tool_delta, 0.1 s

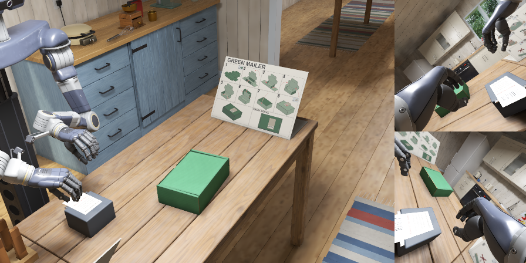R -426 775 977, 34 94 5, 93 -34 15, 21, tips 15 29 124, 21 64 126, 4 65 125, -13 65 121, -28 67 109. L -430 785 1190, 54 77 -35, -63 64 43, 31, tips 14 -24 125, 21 -70 125, 4 -70 125, -12 -71 122, -28 -73 109. Base. Camera 959, -3 50 86, 100 6 0

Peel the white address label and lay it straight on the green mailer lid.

R500501500500500500501t500500500i500500500m500500500r500500500l500500500 L499500501500500500500t500500500i500500500m500500500r500500500l500500500 B479469503
